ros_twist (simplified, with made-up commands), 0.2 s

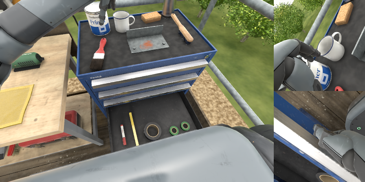R 103 -287 104, 100 -1 7, 7 1 -100, 0, tips 66 95 79, 27 74 101, 6 77 107, -15 71 102. L 653 -19 600, 15 17 -97, -89 44 -6, 96, tips 17 13 122, 29 -106 123, 6 -107 125, -18 -107 121. Camera 117 -16 832, 51 -13 -85, -24 -97 0

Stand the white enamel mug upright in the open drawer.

right_twist: {linear: {x: 0.000, y: 0.000, z: 0.000}, angular: {x: 0.00, y: 0.00, z: 0.00}}
right_gripper: {position: 0.000}
right_thumb: {thumb_x: 0.000, thumb_y: 0.000, thumb_z: 0.000}
right_index: {index_x: 0.000, index_y: 0.000, index_z: 0.000}
right_middle: {middle_x: 0.000, middle_y: 0.000, middle_z: 0.000}
right_ring: {ring_x: 0.000, ring_y: 0.000, ring_z: 0.000}
left_twist: {linear: {x: 0.146, y: -0.152, z: -0.067}, angular: {x: 0.24, y: -0.17, z: -0.60}}
left_gripper: {position: 0.096}
left_thumb: {thumb_x: 0.000, thumb_y: 0.000, thumb_z: 0.000}
left_index: {index_x: 0.000, index_y: 0.000, index_z: 0.000}
left_middle: {middle_x: 0.000, middle_y: 0.000, middle_z: 0.000}
left_ring: {ring_x: 0.000, ring_y: 0.000, ring_z: 0.000}
